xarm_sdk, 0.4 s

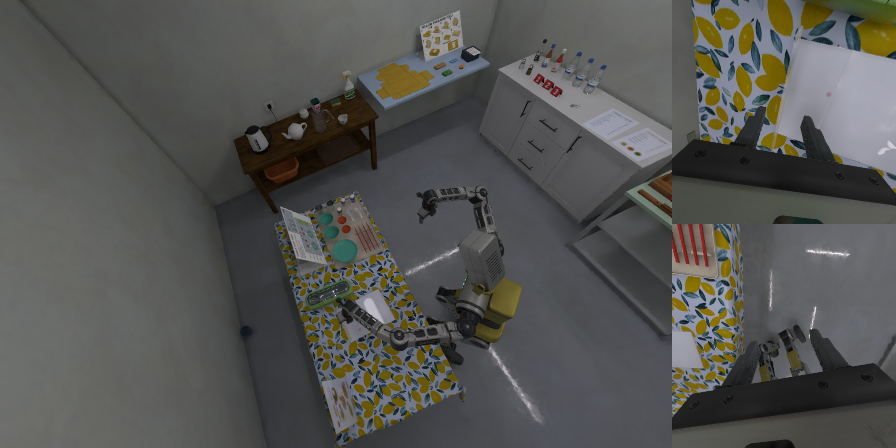R 419 -270 333, 0 0 -100, -33 -94 0, 69. L 598 426 112, 15 21 -97, -56 -78 -26, 50. Base. Camera 235 618 1770, 38 -37 -85, -85 -50 -16
right.set_servo_cartesian([419.4, -270.3, 332.9, 179.9, 0.0, -19.1])
right.set_gripper_position(537)
left.set_servo_cartesian([598.3, 426.1, 112.2, -165.1, 0.2, -35.6])
left.set_gripper_position(385)
base.move(0.0, 0.0, 0.0)

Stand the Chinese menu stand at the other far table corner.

right.set_servo_cartesian([419.9, -270.3, 332.7, 179.8, 0.0, -19.1])
left.set_servo_cartesian([613.4, 433.8, 65.3, -165.1, 0.2, -36.9])
left.set_gripper_position(384)
base.move(0.0, 0.1, 0.0)
